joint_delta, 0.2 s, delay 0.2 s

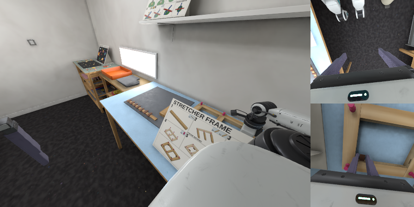R joints 97 141 -110 105 -100 77 -32, 54 -630 822, 0 0 -100, -4 -100 0, 27. L joints 111 31 -87 99 -70 100 -110, 426 113 1088, 0 0 -100, 0 100 0, 128. Torso joints 365. Base. Head -45 35. Camera 132 -62 1351, 58 -58 -57, -71 -71 0

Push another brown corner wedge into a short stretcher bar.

R432498554518551498504500 L506498504493506507498500 T493 B500500500 E500500
